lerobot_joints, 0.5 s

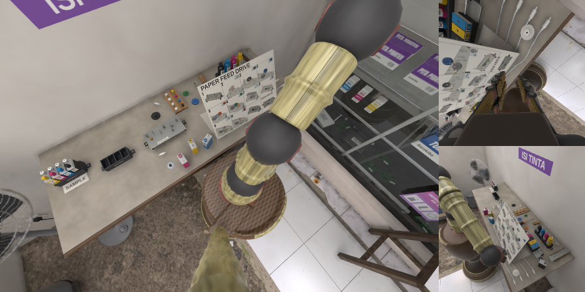R joints 86 12 28 84 17 72 -27, 139 -528 1022, 26 28 -92, -86 -36 -36, 30. Torso joints 179. Base. Camera -2 120 1650, 28 -27 -92, -73 -69 -2
{"j1.pos": 85.6, "j2.pos": 11.5, "j3.pos": 27.6, "j4.pos": 84.0, "j5.pos": 16.8, "j6.pos": 72.4, "j7.pos": -27.3, "grip.pos": 23, "t1.pos": 179.0, "forward.pos": 0.0, "left.pos": 0.0, "turn_left.pos": 0.0}

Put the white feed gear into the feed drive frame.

{"j1.pos": 77.2, "j2.pos": 17.2, "j3.pos": 29.0, "j4.pos": 77.9, "j5.pos": 2.2, "j6.pos": 57.8, "j7.pos": -36.7, "grip.pos": 23, "t1.pos": 179.0, "forward.pos": 0.0, "left.pos": 0.0, "turn_left.pos": 0.0}
